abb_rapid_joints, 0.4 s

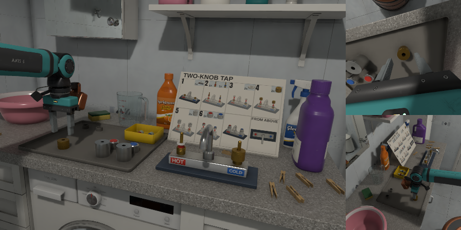R joints -8 -6 104 0 82 3, 590 78 71, 0 0 -100, -9 100 0, 58. Camera -70 -622 381, 89 38 -26, 40 -91 4
MoveAbsJ [-8.4,-5.8,103.6,-0.2,82.4,3.3], vmax, fine, tool0;
g_MoveTo 58.2;

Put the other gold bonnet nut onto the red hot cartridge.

MoveAbsJ [-8.4,-5.6,106.9,-0.2,78.8,3.3], vmax, fine, tool0;
